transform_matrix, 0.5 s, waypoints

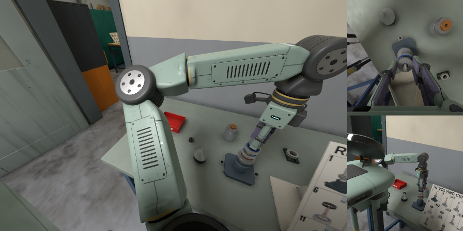R 568 -108 185, 0 1 -100, 94 -34 0, 36. Base. Camera 234 36 481, 71 33 -62, 42 -91 0
matrix: 0.339 0.941 0.003 0.568 0.941 -0.339 0.005 -0.108 0.006 0.001 -1.000 0.185; gripper: 0.036
base: 0.000 0.000 0.000

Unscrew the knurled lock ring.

matrix: 0.443 0.896 0.003 0.567 0.896 -0.443 0.005 -0.109 0.005 0.001 -1.000 0.185; gripper: 0.051
